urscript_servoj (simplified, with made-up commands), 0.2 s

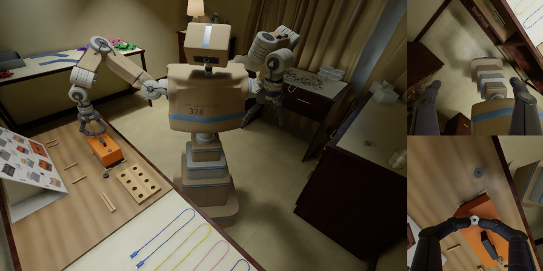R joints 35 133 -41 122 -68 29 1, 156 -566 914, 0 0 -100, -17 99 0, 11, tips 0 -15 130, 0 12 130. L joints 159 2 -132 77 -84 71 -128, 371 173 1113, 0 0 -100, 0 -100 0, 126, tips 0 75 146, 0 -74 147. Torso joints 382. Base. Camera 965 -116 1556, -77 8 -64, 9 100 2
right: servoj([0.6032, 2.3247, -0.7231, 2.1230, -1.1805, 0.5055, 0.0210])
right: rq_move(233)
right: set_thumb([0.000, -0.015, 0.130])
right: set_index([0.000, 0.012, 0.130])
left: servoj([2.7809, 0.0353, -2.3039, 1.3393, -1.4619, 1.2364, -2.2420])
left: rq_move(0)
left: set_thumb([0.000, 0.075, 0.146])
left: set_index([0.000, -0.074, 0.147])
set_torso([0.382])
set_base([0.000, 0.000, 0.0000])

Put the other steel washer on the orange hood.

right: servoj([0.6014, 2.3170, -0.7251, 2.1249, -1.1777, 0.4961, 0.0273])
right: rq_move(255)
right: set_thumb([0.000, -0.013, 0.129])
right: set_index([0.000, 0.009, 0.129])
set_base([0.000, 0.000, 0.0001])
